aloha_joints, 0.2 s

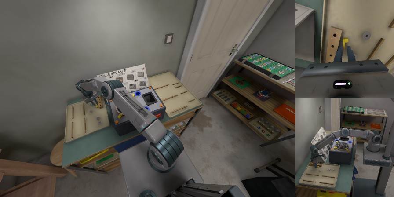R joints -18 73 27 48 -29 65 18, 679 323 881, 1 -1 -100, -37 93 -1, 15. Torso joints 593. Base. Camera -6 118 1599, 58 -27 -77, -42 -91 0
[-0.310, 1.266, 0.463, 0.831, -0.505, 1.127, 0.315, 0.14, 0.593, 0.000, 0.000, 0.000]

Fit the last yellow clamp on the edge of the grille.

[-0.310, 1.273, 0.460, 0.834, -0.506, 1.115, 0.315, 0.14, 0.593, 0.000, 0.000, 0.000]
